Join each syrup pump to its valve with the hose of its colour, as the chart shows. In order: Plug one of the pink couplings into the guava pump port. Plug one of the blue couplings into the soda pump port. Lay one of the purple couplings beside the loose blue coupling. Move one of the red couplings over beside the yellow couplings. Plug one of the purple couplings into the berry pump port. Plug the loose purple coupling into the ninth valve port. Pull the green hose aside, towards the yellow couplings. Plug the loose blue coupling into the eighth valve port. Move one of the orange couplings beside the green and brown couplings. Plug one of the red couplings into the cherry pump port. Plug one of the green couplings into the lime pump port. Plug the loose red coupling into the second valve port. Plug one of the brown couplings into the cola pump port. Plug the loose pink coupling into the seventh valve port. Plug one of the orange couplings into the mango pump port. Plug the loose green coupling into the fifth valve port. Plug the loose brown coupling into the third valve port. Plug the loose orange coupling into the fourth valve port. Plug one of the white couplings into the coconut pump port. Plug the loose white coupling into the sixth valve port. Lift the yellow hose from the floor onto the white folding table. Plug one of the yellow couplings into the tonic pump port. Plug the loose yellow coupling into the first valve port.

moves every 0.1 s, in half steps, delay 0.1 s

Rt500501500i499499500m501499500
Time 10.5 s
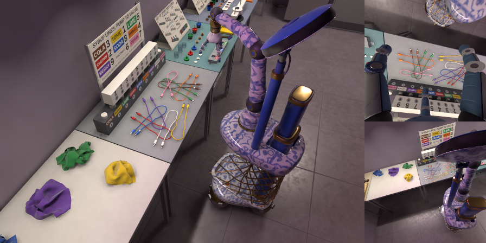C548 R548743609500600500436500423142t500418647i571541647m429541647e599700548

Rt500502500i495497501m505497501
Rt500520506i481489506m519489506
Rt500528507i481489505m519489505
Rt500528506i481489504m519489504
Rt500532501i481489502m519489502
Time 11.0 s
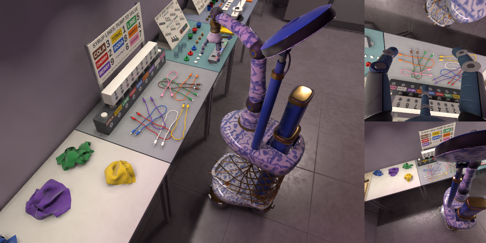C548 R548743609500600500436500423114t500435652i557533651m443533651e599700548

Rt500535495i481489500m519489500
Rt500535491i481489499m519489499
Rt500533486i481489497m519489497
Rt500530482i482490496m518490496
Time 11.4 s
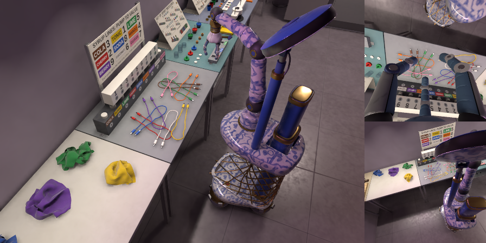C548 R548743609500600500436500423052t500478649i534520652m466520652e599700548

Rt500527479i487492496m513492496
Rt500523478i492495496m508495496
Rt500518480
Rt500515482
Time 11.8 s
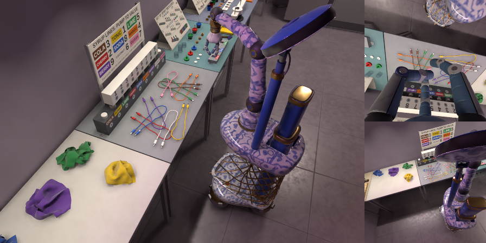C548 R548743609500600500436500423019t500514625i517509648m483509648e599700548

Rt500508484
Rt500504491
Rt500500495
Rt500499496
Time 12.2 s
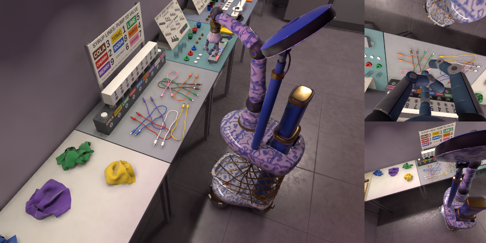C548 R548743609500600500436500423026t500528605i515508646m485508646e599700548

hold
Rt500500496
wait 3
Rt500500501 B503500503
B510500511
